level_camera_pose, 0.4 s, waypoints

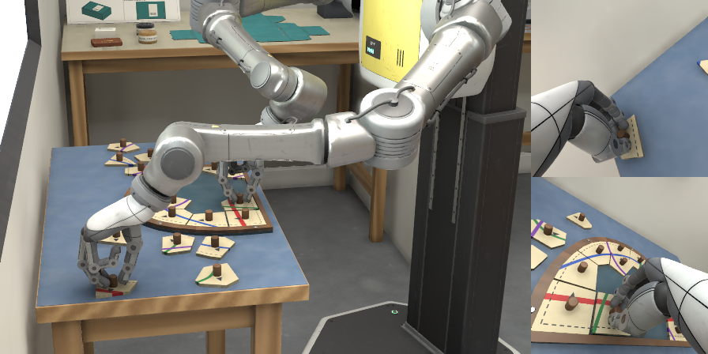R -41 648 1565, 0 100 1, -98 0 20, 7, tips 17 39 134, 25 63 135, 7 62 136, -11 45 65. L -233 655 1243, 0 100 1, 100 0 10, 12, tips 16 -37 134, 25 -66 135, 7 -64 136, -11 -43 71. Base. Camera 679, 0 36 93, 100 -1 0
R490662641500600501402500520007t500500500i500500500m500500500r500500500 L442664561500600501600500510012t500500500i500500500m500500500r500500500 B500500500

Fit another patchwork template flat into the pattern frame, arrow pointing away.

R491662641500600501402500520000t499503499i499499500m500498499 L442664561500600501600500510006t500495499i500502500m500504500r500500498
